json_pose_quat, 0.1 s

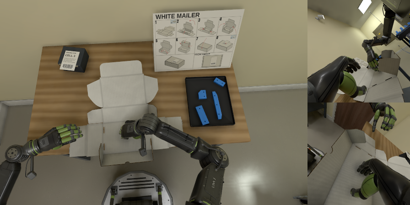R 386 -46 22, -2 -14 -99, 14 98 -15, 54, tips 15 12 125, 21 80 125, 4 82 125, -12 83 122, -28 84 109. L 385 196 102, 29 -72 -64, -16 62 -77, 55, tips 14 -12 124, 21 -82 126, 4 -82 125, -13 -83 122, -27 -84 109. Base. Camera 207 -127 938, 35 -3 -93, -7 -100 0
{"right": {"position": [0.386, -0.046, 0.022], "rotation": [0.005, -0.072, -0.995, 0.073], "gripper": 0.054, "thumb": [0.015, 0.012, 0.125], "index": [0.021, 0.080, 0.125], "middle": [0.004, 0.082, 0.125], "ring": [-0.012, 0.083, 0.122], "little": [-0.028, 0.084, 0.109]}, "left": {"position": [0.385, 0.196, 0.102], "rotation": [0.097, -0.134, 0.895, -0.415], "gripper": 0.055, "thumb": [0.014, -0.012, 0.124], "index": [0.021, -0.082, 0.126], "middle": [0.004, -0.082, 0.125], "ring": [-0.013, -0.083, 0.122], "little": [-0.027, -0.084, 0.109]}, "base": [0.000, 0.000, 0.000]}

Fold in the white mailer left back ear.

{"right": {"position": [0.386, -0.050, 0.012], "rotation": [0.007, -0.072, -0.994, 0.087], "gripper": 0.058, "index": [0.022, 0.089, 0.125], "little": [-0.027, 0.085, 0.110]}, "left": {"position": [0.436, 0.199, 0.092], "rotation": [0.103, -0.129, 0.897, -0.411], "thumb": [0.014, -0.012, 0.125]}}
